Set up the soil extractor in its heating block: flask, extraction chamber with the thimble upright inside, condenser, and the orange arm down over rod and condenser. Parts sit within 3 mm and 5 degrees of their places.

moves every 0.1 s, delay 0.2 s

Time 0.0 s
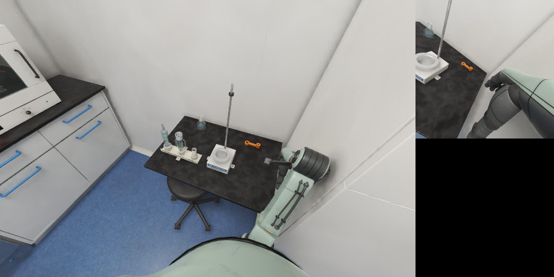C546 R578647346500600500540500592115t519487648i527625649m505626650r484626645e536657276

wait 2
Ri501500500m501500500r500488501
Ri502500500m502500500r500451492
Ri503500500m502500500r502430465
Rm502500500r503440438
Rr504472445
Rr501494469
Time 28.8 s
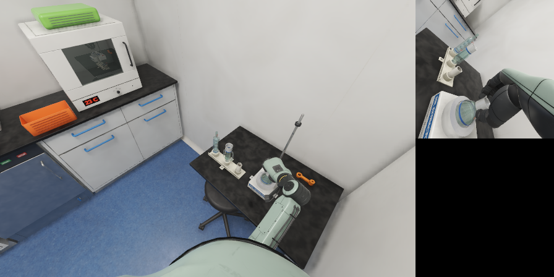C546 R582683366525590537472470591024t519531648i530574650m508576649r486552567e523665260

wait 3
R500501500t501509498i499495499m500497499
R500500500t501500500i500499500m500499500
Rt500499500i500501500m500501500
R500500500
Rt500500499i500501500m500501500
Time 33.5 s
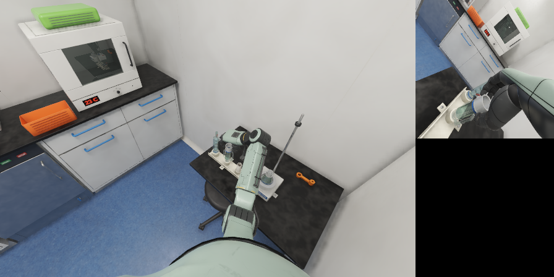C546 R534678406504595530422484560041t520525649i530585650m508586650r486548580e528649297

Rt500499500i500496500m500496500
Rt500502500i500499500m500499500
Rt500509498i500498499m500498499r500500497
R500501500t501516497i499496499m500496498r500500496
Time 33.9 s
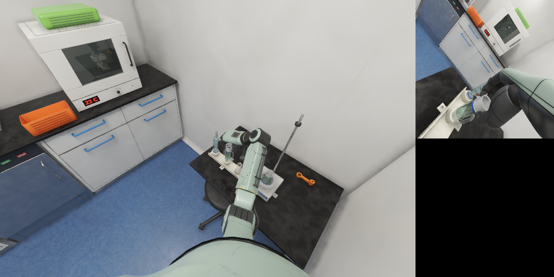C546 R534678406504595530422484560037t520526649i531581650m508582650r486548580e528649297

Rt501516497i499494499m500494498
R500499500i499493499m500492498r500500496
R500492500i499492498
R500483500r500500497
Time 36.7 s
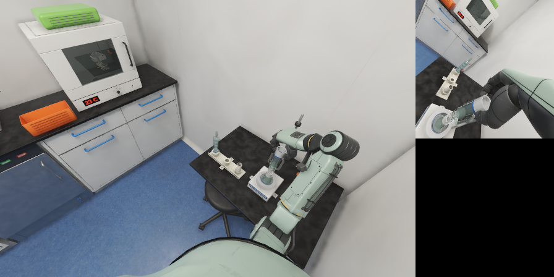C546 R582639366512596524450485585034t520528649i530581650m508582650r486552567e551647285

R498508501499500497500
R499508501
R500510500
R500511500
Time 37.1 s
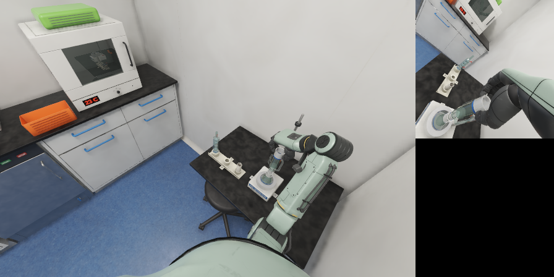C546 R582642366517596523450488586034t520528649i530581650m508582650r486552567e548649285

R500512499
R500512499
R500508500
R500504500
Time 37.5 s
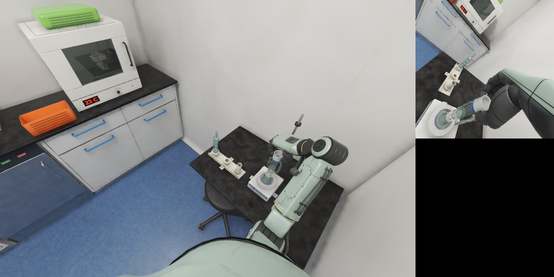C546 R582648366517596523450488586034t520528649i530581650m508582650r486552567e546651282

hold
R500501500
hold
hold
Rt501508499i500497500m500496499
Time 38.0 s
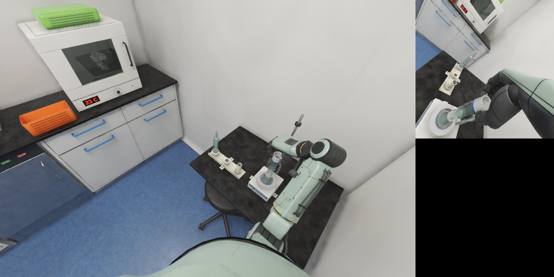C546 R582649366517596523450488586035t520528649i531581650m508582650r486552567e546651282

R500500500t501500500i500499500m500499500
Rt500499500i500501500m500501500
hold
R500500500t500500499i500502500m500502500
Rt500499500
Rt500496500i500505500m500505500r500500501
Rt500493500i500509500m500508500r500498505
Ri500509500m500508500r500499506
Rr500499506
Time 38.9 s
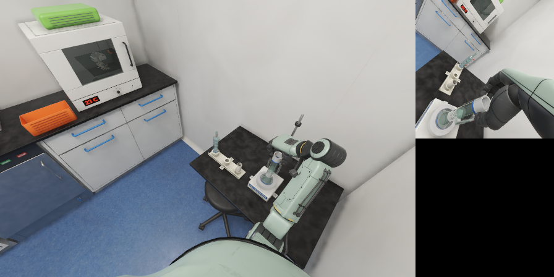C546 R582649366517596523450488586046t520523649i531587650m508588650r486552569e546651282

R500495500r500499506
R500488500r500498505
R493484497501501500500r500498505
R482485494
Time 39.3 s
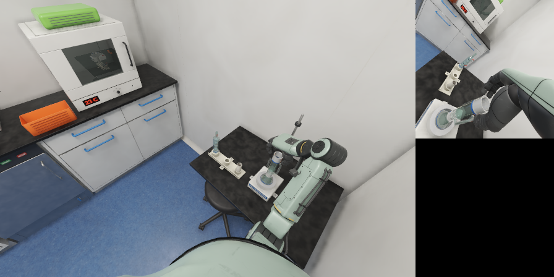C546 R582646366517596523450488586055t520519648i531593650m508593650r487550577e547650283

R470497493502501499500
R461512494502502498500
R460525500502502499500
R465532508503501499500
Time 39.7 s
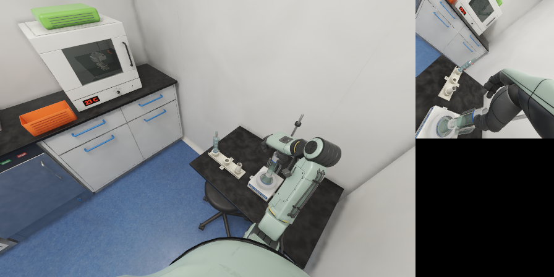C546 R570645364519595525452486587055t520519648i531593650m508593650r487548580e539655280

R472537515
R478539519502499500500
R482540522503498500500
R485540524
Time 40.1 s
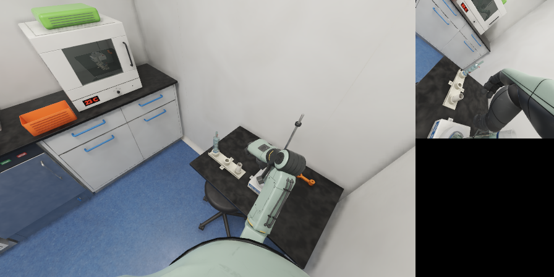C546 R557661370520594528453484587055t520519648i531593650m508593650r487548580e526661272

R488540526502499499500
R491540527502498499500
R492537526503498500500
R493532523
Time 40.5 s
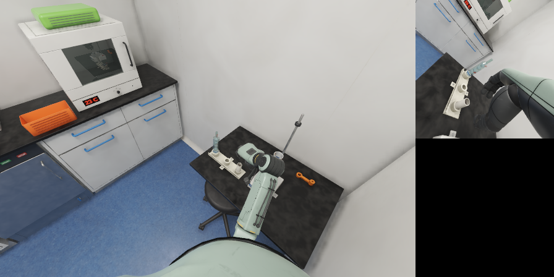C546 R552678381520593530451483585055t520519648i531593650m508593650r487548580e522662270

R495524517502499500500
R497516511
R499508506
hold
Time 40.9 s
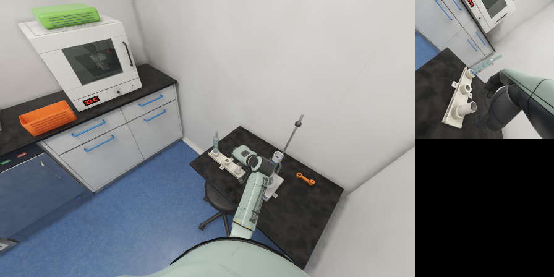C546 R549689389520592533449481584055t520519648i531593650m508593650r487548580e521662272

R500500501
hold
hold
R500506500t500501500m500499500
R500512499500499500500t500504500i500496500m500496500
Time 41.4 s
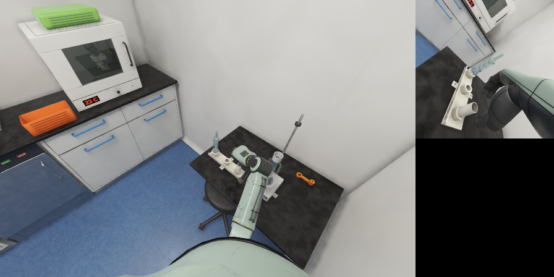C546 R549690390520592533449481584055t520519648i531593650m508593650r487548580e521662272

R500515499t500508500i500493500m500492500
R501515500t500510500i500490500m500490500
R500515500t500511500i500489500m500489500
R500512500t500510500i500489500m500493500
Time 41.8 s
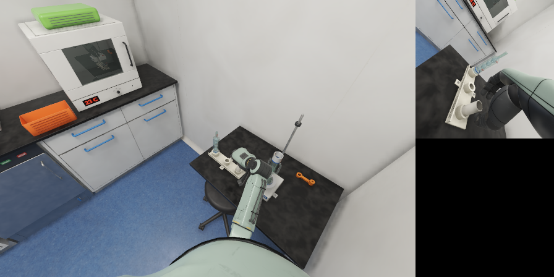C546 R549696390519592533449481584041t520526649i531586650m508586650r487548580e521662271

Rt500508500i500495500m500495500
R500501499t500503500i500497500m500496500
Rt500499500m500499500
R500500500t500502499i500497499m500498499r500500499
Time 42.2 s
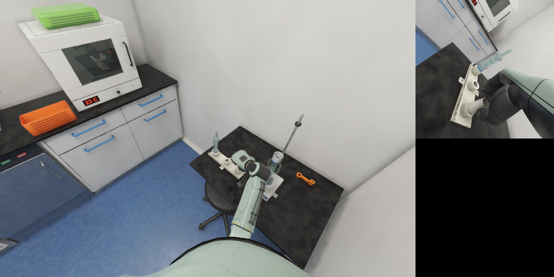C546 R549699390519592533449481584023t520535649i531577650m508578650r487548580e521662271

Rt500505498i500497499r500500496
Rt500504499
Rt500504499m500498499r500500496
Rr500500497
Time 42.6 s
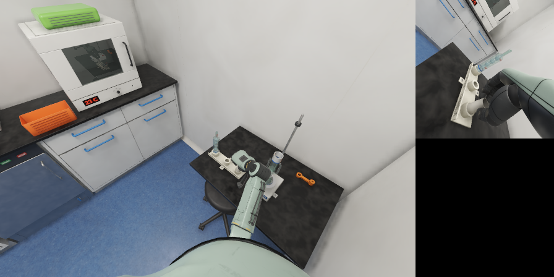C546 R549700390519592533449481584022t520535648i531576649m508577650r487548577e521662271

Rt500505499i499497500m500497499r500500497
Rr500501497
Rt501506499r500501497
Rt501507499i500496499m500497499r500501497
Rr500501497
Rr500501497
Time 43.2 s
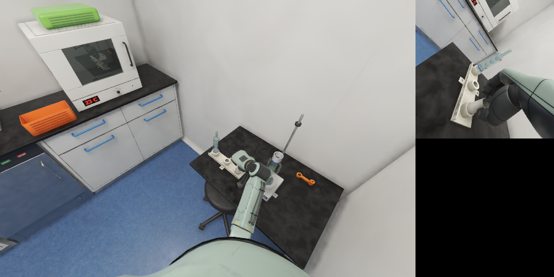C546 R549700390519592533449481584021t520535648i530575650m508576649r487549571e521662271

R500499500
R500492500t500505499i499497499m500497500r500501499
R500483500r500501500
R501475500t500504499m500498499r500500501
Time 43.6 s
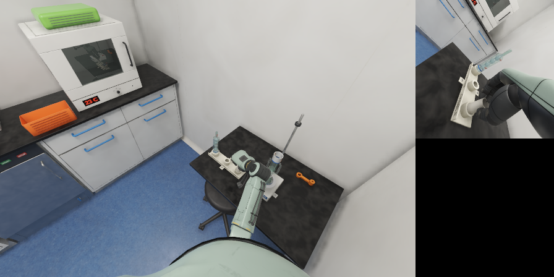C546 R549699389519592533449481584021t520536648i531575650m508576649r486550568e521662271

R502470499i500498499m500498499r500500502
R506462495t501503499m500499499r500499502
R510454492t501504499i500499500r500499502
R512450491t501505499i499498500
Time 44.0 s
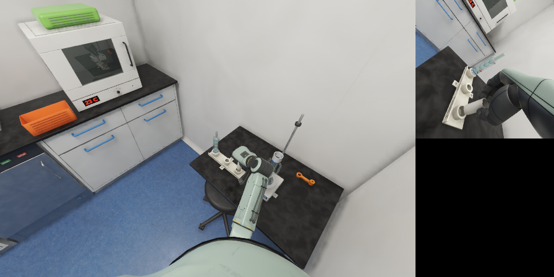C546 R550687389519592533449480584021t520535649i531575650m508576649r486551569e522662273

R513449490499500501500t500507499i499497500m500498500
R514448490r500501499
R514448490i500496499
R515448489t501505499
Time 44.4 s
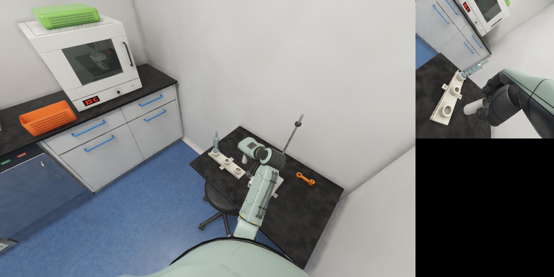C546 R555665385519592534449480584021t520535649i531575650m508576650r487550571e528658278

R515449489499501501500t501503499i500497499r500500501
R517450488498501501500t501502499i499498499m500499499r500499502
R519451486r500499503
R524453484499500501500t500502500i500499500r500499504
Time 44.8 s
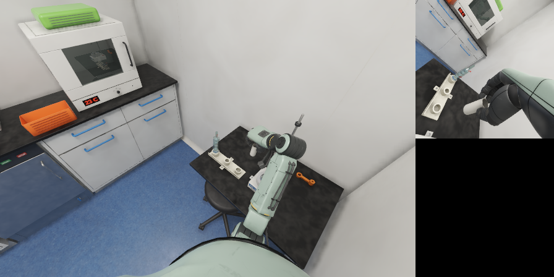C546 R561642380519593533450480584021t520535649i531574650m508576650r487551570e537652287

R529460481t500505499i500498500
R534474479499500501500t500507499i500497500m500498500r500499500
R535489479498500501500i499497499r500500498
R526502485t500505499r500501497
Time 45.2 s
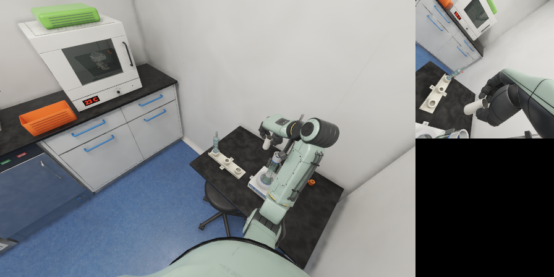C546 R573624372518593532450481584022t520535649i531575650m509576649r487550574e551644291

R514508492t500503499r500501499
R505506497i500498499r500500501
Rt501502500m500499500r500499502
Ri500499500r500499503
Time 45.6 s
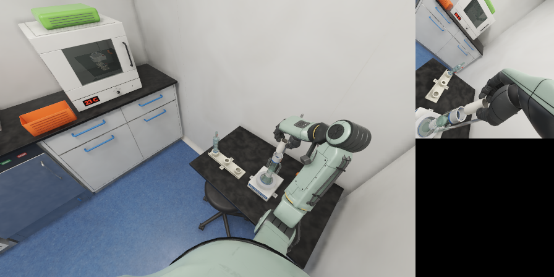C546 R582625366517594531450481584021t520535649i531574650m509576650r487550572e554643288

R500500500
Rt500503499
hold
Rt500502499r500500501
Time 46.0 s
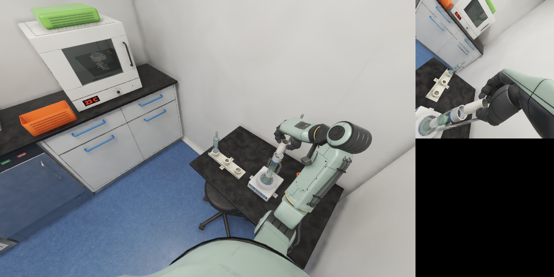C546 R582625366517594531450482585022t520534649i531575650m509576650r487549575e554643288

R500500500500500501500
Rr500500502
hold
Rt500503499
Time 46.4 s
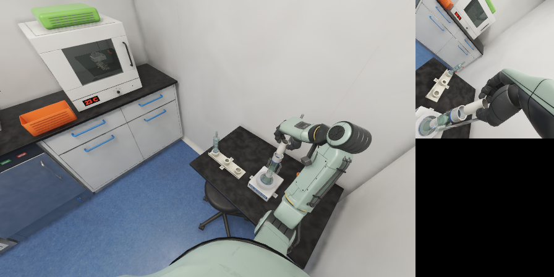C546 R582625366517594531450481585022t520534649i531575650m509576650r487549576e554643288

R499503500499500498500r500500499
R498506500497500497500
R499508500t500504499
R499509500t500505499i500498499r500500498
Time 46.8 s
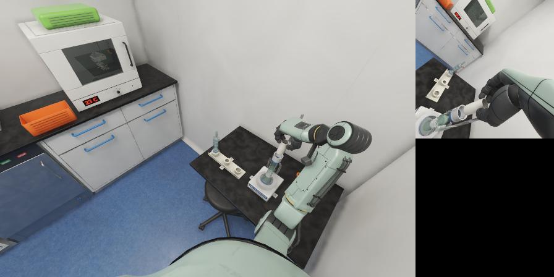C546 R582626366518594529450483585022t520534648i531575650m509576650r487549577e553643289

R500512500m499498499
R500515500i499497499r500501498
R500517500t500505499r500501498
R499517500t500506499m500498499r500501498
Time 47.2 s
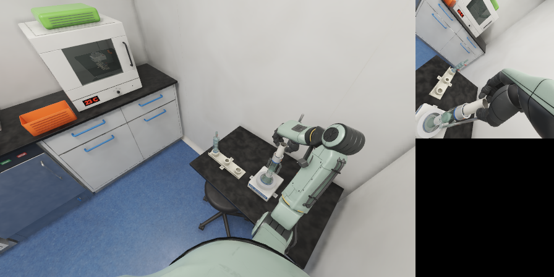C546 R582631366519594528450485585021t520535648i531575650m508576650r487549575e551646287

R500517500r500500497
R500516499
R500511499r500500498
R500505500
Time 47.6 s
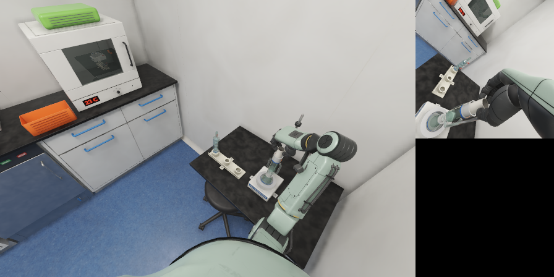C546 R582638366519594528450485585021t520535648i531575650m508575650r487550572e548649283

R500502500
Rt500505499
Rr500500501
hold
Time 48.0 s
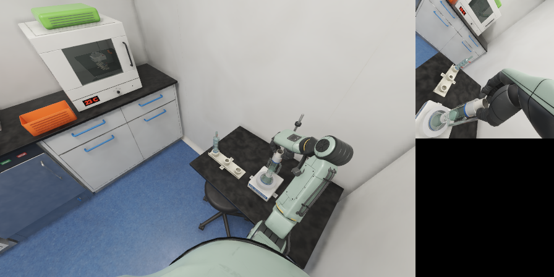C546 R582641366519594528450485585021t520535648i531575650m508575650r487550570e547650283

Rt500503500i500498500m500499500
R500500500t500501500i500499500
R500501500t500500499i500501500m500501500r500500499
Rt500500499
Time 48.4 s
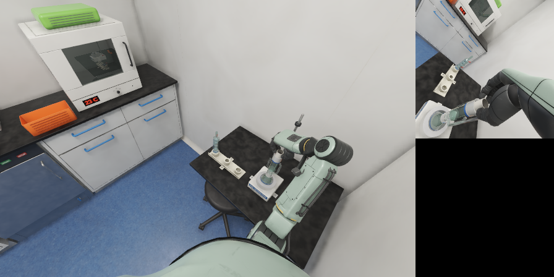C546 R582641366519594528450485585022t519535649i531575650m508576650r487550571e547650283

Rt500499500i500501500m500501500
Ri500501500m500501500
Rt500497500i500503500m500503500
Rt500494500i500508500m500507500r500499503
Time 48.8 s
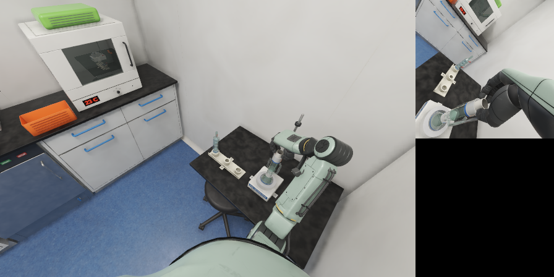C546 R582641366519594528450485585024t519533649i531576650m508577650r487550570e547650283

Rt500491500i500511500m500510500r500499506
Rt500489500i500512500m500512500r500499507
Rt500488500i500512500m500512500r500499505
R498496501t500488500i500511500m500511500r500500503
